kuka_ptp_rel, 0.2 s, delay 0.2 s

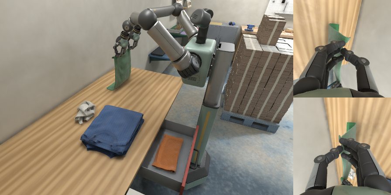R joints 137 16 -120 90 -67 21 -19, 641 -90 1186, 41 -1 -91, -91 -3 -41, 1, tips 0 -7 144, 23 2 144, 0 12 148, -23 3 144. L joints 139 18 -123 92 -64 22 -16, 639 109 1185, 41 0 -91, 91 2 41, 0, tips 0 5 143, 23 -1 144, 0 -13 148, -23 0 144. Torso joints 726. Base. Camera -59 1190 1635, 32 -77 -55, -92 -40 3

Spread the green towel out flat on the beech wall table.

R: PTP_REL {A1 -0.76, A2 1.85, A3 0.02, A4 6.89, A5 1.29, A6 -2.43, A7 4.68}
R: GRIP(0.0)
L: PTP_REL {A1 -0.48, A2 1.44, A3 -0.16, A4 6.69, A5 1.28, A6 -2.26, A7 4.69}
SET_torso({t1 1.1})
